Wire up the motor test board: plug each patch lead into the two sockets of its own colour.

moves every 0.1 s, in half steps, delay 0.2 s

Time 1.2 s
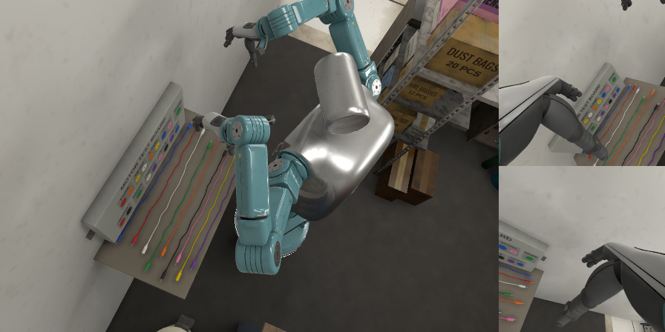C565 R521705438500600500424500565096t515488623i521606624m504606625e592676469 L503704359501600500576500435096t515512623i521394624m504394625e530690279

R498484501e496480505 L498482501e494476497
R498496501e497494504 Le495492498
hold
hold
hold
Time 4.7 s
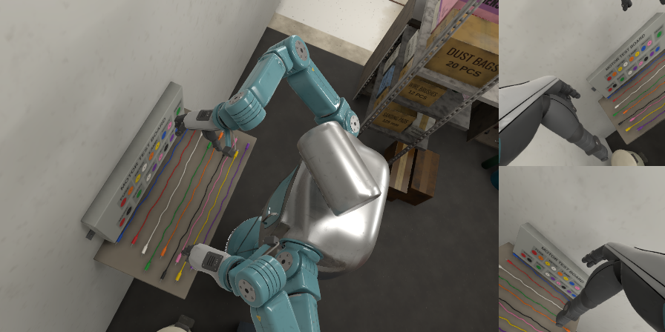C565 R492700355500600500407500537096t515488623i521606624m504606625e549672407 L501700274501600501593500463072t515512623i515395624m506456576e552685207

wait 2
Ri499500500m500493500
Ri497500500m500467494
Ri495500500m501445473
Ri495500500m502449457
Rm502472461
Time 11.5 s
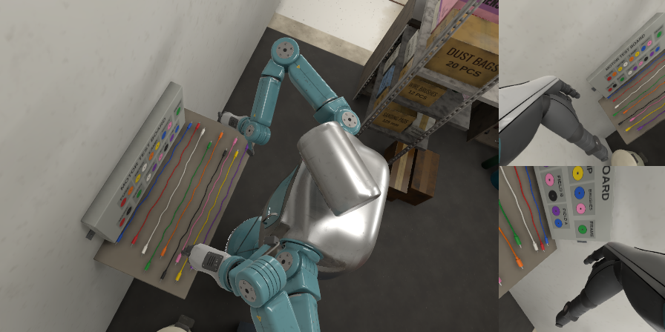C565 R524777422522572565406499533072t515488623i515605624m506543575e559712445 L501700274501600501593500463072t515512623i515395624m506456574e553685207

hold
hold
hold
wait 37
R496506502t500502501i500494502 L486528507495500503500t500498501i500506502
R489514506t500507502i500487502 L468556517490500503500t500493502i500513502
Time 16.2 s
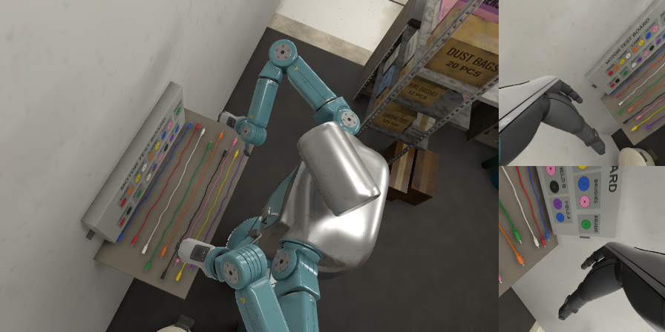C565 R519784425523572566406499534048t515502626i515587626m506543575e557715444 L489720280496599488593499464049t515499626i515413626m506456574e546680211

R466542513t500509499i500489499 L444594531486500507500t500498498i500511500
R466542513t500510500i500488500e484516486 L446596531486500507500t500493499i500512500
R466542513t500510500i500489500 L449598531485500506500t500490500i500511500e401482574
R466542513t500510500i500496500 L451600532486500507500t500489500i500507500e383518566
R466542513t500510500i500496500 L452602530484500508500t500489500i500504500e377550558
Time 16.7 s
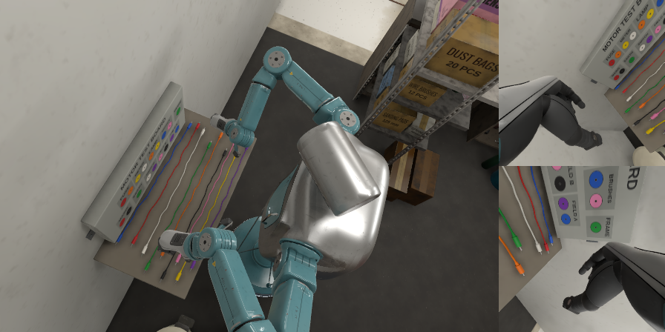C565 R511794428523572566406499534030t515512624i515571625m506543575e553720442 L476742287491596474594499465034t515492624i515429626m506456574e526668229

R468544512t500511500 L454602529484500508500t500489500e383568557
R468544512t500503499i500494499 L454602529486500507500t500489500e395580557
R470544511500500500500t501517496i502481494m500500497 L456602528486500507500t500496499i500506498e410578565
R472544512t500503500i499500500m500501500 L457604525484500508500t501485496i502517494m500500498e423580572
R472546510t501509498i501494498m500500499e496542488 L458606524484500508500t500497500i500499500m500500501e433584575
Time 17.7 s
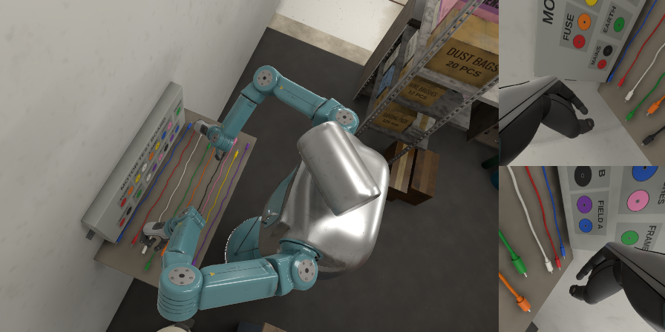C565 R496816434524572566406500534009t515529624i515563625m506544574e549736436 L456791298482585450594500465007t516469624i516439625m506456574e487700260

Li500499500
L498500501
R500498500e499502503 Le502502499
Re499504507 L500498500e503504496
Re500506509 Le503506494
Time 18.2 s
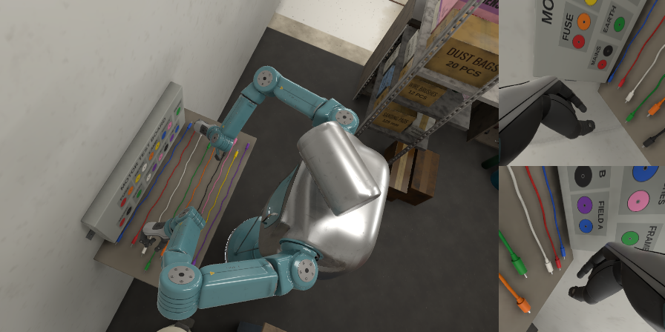C565 R497815434523572566406499534011t515528625i515565625m506544575e549736436 L455791298481585450594500465011t515471624i515435625m506456574e487700259

Re500508509 Le503508492
Re501510511 Le504510491
Re500512513 Le503512489
Re500514513 Le505514488
Re500514513 L500496500e507516487
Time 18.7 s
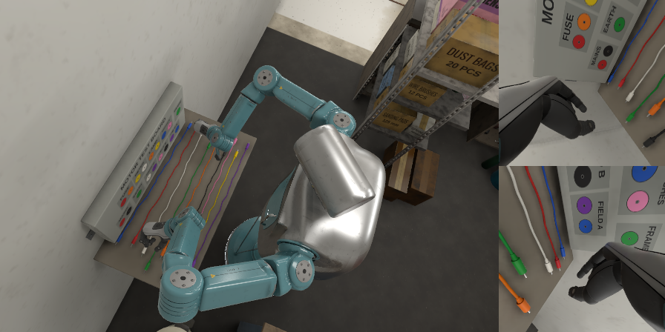C565 R497815434523572566406499534011t515528625i515565625m506544575e549738438 L456791298481585450594500465011t515471624i515435625m506456574e488702257

Re501516515 Le507516487
R500498500e500516513 Le507518487
Re500516513 L500500500498500501500e505518488
Re500518513 Le506518490
Re500520513 Le507520487
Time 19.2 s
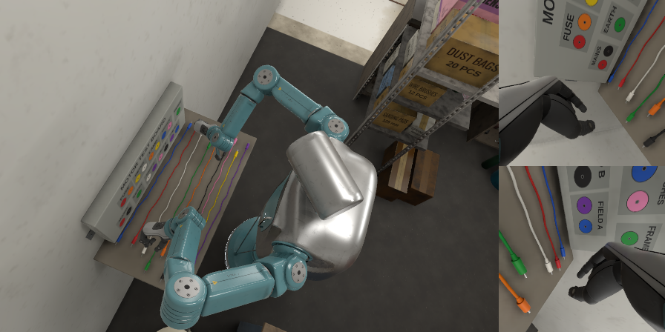C565 R497815434523572566406499534011t515528625i515565625m506544575e549742442 L456791298481585450594500465011t515471624i515435625m506456574e489707254

Re500520513 Le509522486
Re498520514 L499500498e509524486
Re498522513 Le508526485
Re499522512 Le509526486
Re499522512 Le507526487
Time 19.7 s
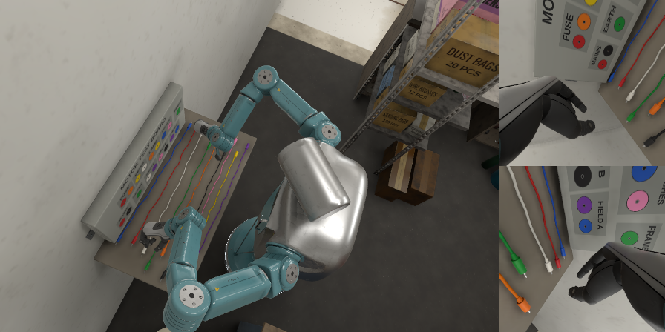C565 R497815434523572566406499534011t515528625i515565625m506544575e549748446 L456791298481584450594500465011t515471624i515435625m506456574e492713250

Re498520510 Le506526490
Re497516508 L500500500e505520493
R500502500e498514505 L500502500e504516495
Re497510504 Le503514496
R500504500
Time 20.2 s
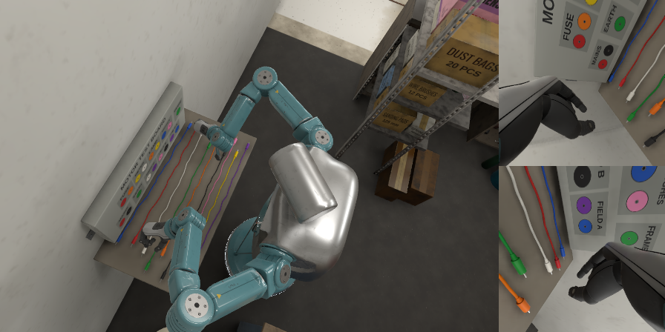C565 R497815434523572566406499534011t515528625i515565625m506544575e549753449 L456791298481585450594501465011t515471624i515435625m506456574e493719247

L498502501
L500502500
R500502500
hold
hold
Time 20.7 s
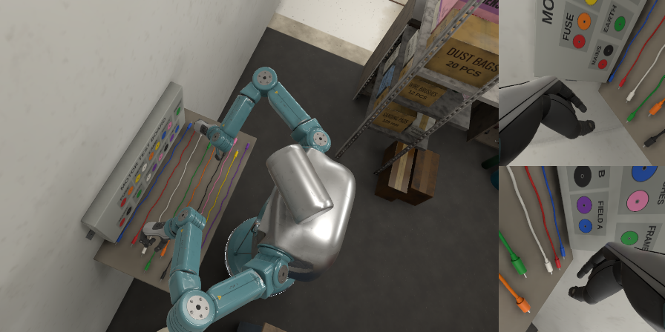C565 R497815434523572566406499534011t515528625i515565625m506544575e549753449 L456791298481584450594500465011t515471624i515435625m506456574e493720247

R498504501 L496508502
R490518503 L484544508492500502500e469528527
R483534507 L471584518487498505500e440564549
R480538508 L464608521485498506500e433580567
R483532507 L464608521486500507500e445572572
R489526506 L469598518486500507500e458562574
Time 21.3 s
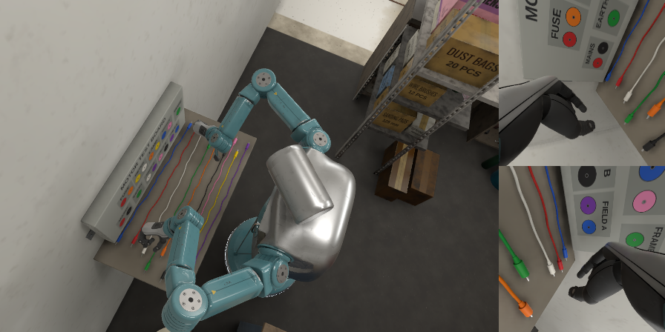C565 R494820435523572566406499534011t515528625i515565625m506544575e547757448 L451803300480581444594500466011t515471624i515435625m506456574e483730256

R491522505e497506499 L473588517488500506500e466570556
R490516503e496508497 L478566514491500505500e476570528
R494510501 L486544507495500503500e486556512
L493520504496502502500e494530501
hold
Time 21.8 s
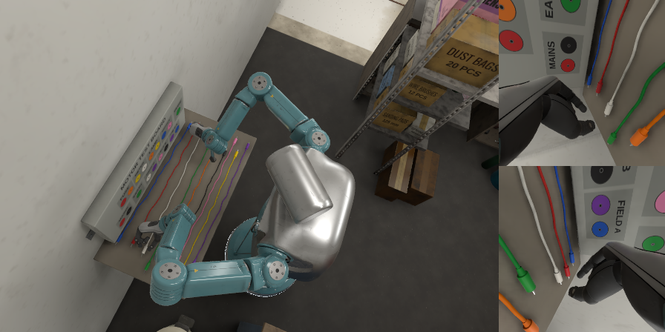C565 R491826436523572566406499534011t515528625i515565625m506544575e546759447 L444825304477572435594501467011t515471624i515435625m506456574e475747268

L500500500500500500500
hold
R500502500
R500514500504500498500 L499504498
R499524498508500498500 L499504498498500501500
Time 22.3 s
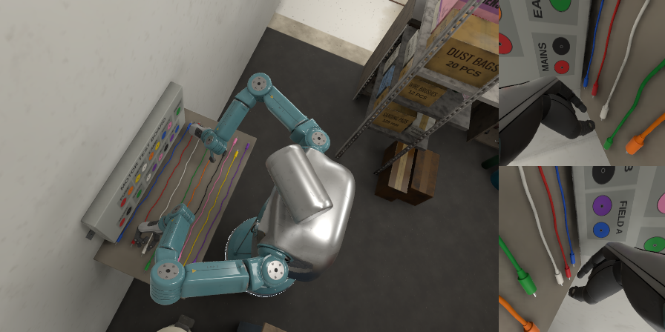C565 R491826436523572566406499534011t515528625i515565625m506544575e546760447 L444826304476572435594501466011t515471624i515435625m506456574e475748268

R499520498508500498500
hold
hold
hold
R498502501 L500502500
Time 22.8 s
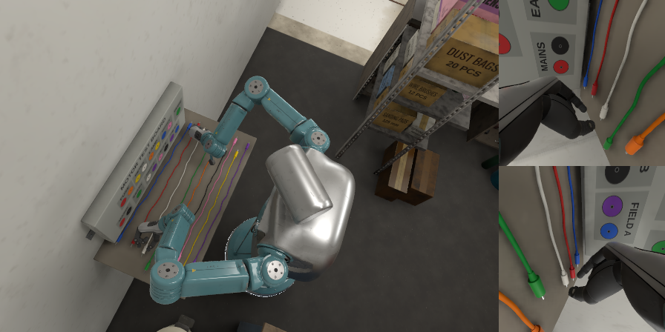C565 R491829436524568569406499534011t515528625i515565625m506544575e544762445 L443826304476571434594501466011t515471624i515435625m506456574e475749268

hold
R500502500 L502502499
hold
hold
hold
hold
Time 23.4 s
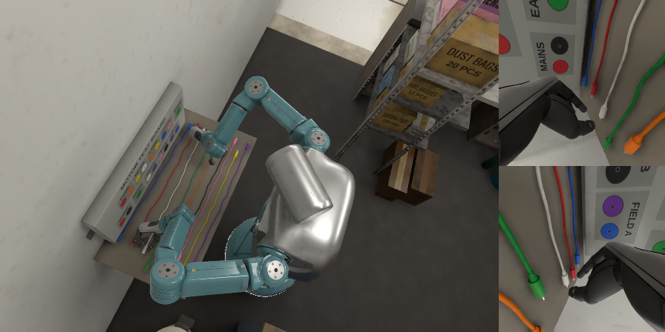C565 R491830436524568569406499534011t515528625i515565625m506544575e544762445 L444827304476571434594501466011t515471624i515435625m506456574e475749268

hold
hold
hold
R500502500 L498502501502502499500
hold
R500502500 L499502498
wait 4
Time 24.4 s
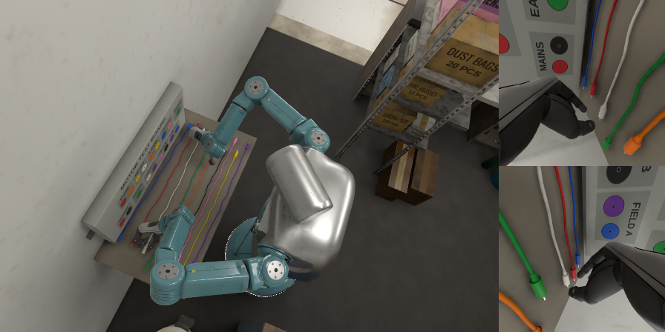C565 R491830436524568569406499534011t515528625i515565625m506544575e544762445 L443827304476572435594501466011t515471624i515435625m506456574e475749267

R500502500
L500502500
R500502500
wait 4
R500504500t500507499i500496500 Lt499496500i500505500
R500506500
Rt500506500i500496500 Lt500496500i501505500
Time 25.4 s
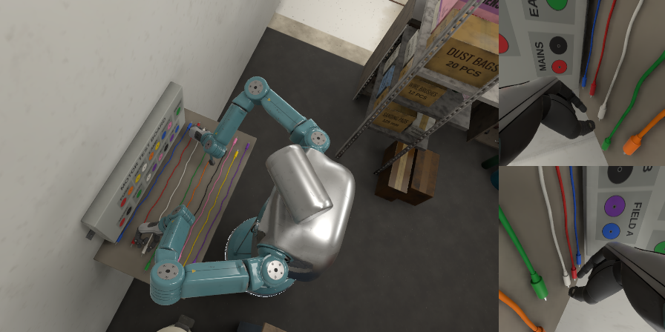C565 R491831436524568569406499534010t515529625i515564625m506544575e544763445 L443827304476572435594501466010t515471624i515436626m506456574e475749267

Rt500504500i500496500 Lt500496500i500505500
Rt500503500i500496500 Li500505500
Rt500504500i500496500 Lt500496500i500505500
Rt500504500i500495500 Lt500496500i501506500
Rt500504500i500495500 Lt500496500i501505499
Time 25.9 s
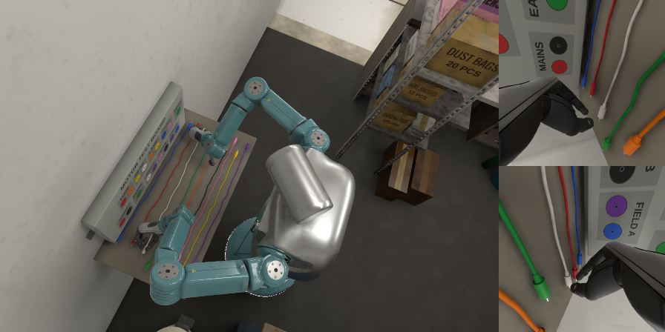C565 R491831436524568569406499534000t515536624i516558625m506544575e544763445 L443827304476572435594501466001t515465624i516443626m506456574e475749267

Rt500498500i500499500 Lt500501500i500501500
R500490500496500502500t500490500i499509500 Lt500507500i499489499
R500480500494498501500t500489500i499511500 Lt500509500i498487500
R500476500494498501500
R500480500494500501500 Lt500504500
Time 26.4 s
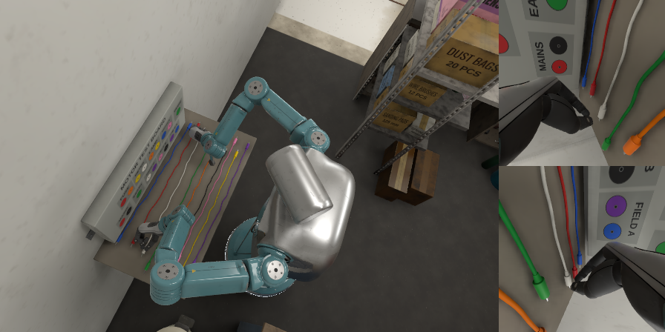C565 R491829436523570567406499533005t515532624i516561626m506544575e545762446 L443827304476572435594501466004t515468624i516440625m506456574e475749267

R500488500 Li500498500
hold
hold
hold
R500514500506500499500 L499502498
R498526501510500497500
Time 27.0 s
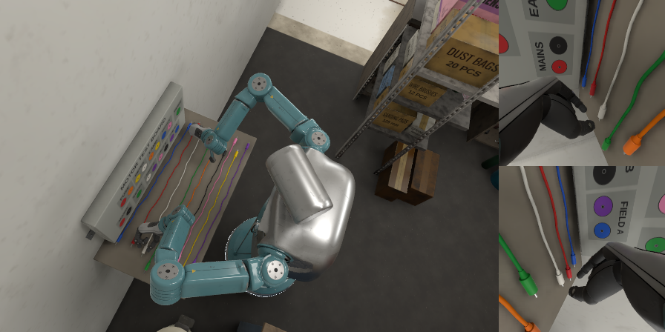C565 R491826436523572565406500533010t515529624i515565626m506544575e546760447 L443827304476572435594501466010t515471624i515435625m506456574e475749267

R498520501
hold
hold
hold
hold
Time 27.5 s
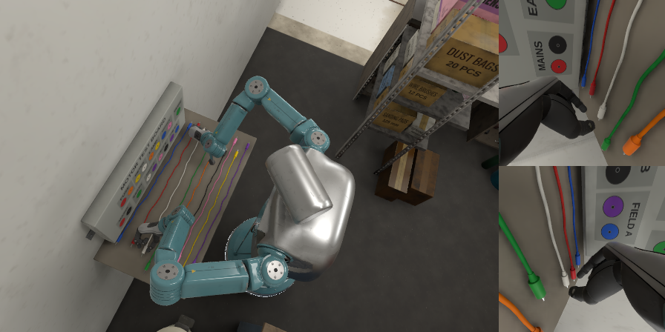C565 R491830436524569568406499533011t515529624i515565626m506544575e544763445 L443828304476572435594501466010t515471624i515435625m506456574e475749267

R500502500 L499500498
R500504500 L499502498
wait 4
R500502500 L502502499
hold
hold
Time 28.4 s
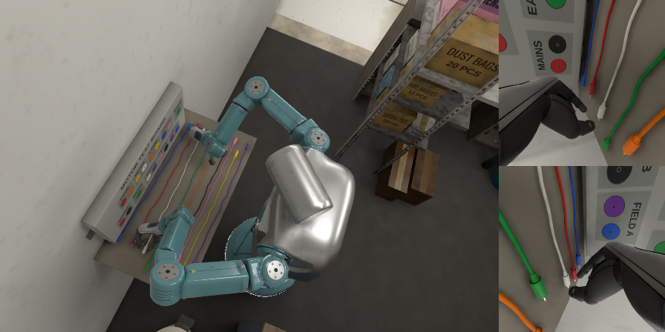C565 R491830436524569568406499533011t515529624i515565626m506544575e544763445 L443828303476572435594501466010t515471624i515435625m506456574e475749267

hold
R500502500
L499502498
R500502500
hold
hold
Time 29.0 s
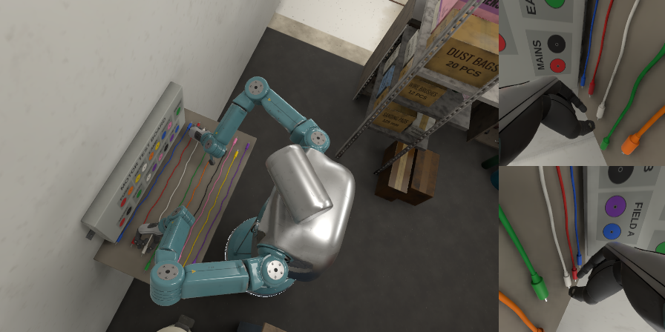C565 R491831436524569568406499533011t515529624i515565626m506544575e544763445 L443828303476572435594501466010t515471624i515435625m506456574e475750267

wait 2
R500504500t500505500i500494500 Lt500495500i500504500
R500506500e495496496
Rt500505500i501494500 Lt500495500i500505500
Rt500504500i501494500 Lt500496500i500505500
Rt500504500i501494500 Lt500496500i501505500
Rt500504500i501494500 Lt500496500i501505500
